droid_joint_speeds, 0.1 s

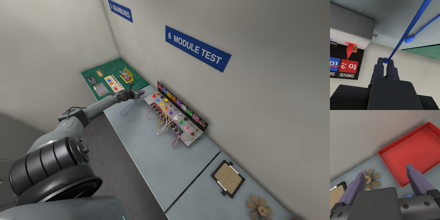R joints -6 -4 20 133 16 -77 -15, 453 -430 223, 68 -30 -67, -41 -91 0, 94. L joints -10 58 1 64 -12 4 -118, 500 735 79, 83 22 -51, -27 96 -3, 11. Torso joints 480. Base. Head 50 55. Camera 206 56 803, 37 45 -82, 77 -64 0

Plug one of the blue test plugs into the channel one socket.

[-0.01, 0.00, 0.00, 0.00, 0.00, 0.00, 0.00, 0.00, -0.36, 0.03, 0.79, 0.55, -0.80, -0.43, 1.31, 1.00, 0.001, 0.000, 0.000, 0.00, 0.00, 0.00]
